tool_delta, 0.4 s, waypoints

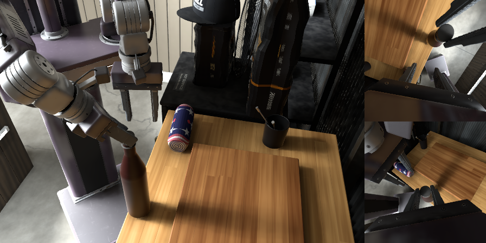R -126 515 517, 45 83 34, 60 0 -80, 32. L -102 546 618, 0 100 0, -100 0 3, 55. Camera 818, 0 68 74, 100 0 0

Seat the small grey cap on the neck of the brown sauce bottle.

R498500504500500500540 L500500500
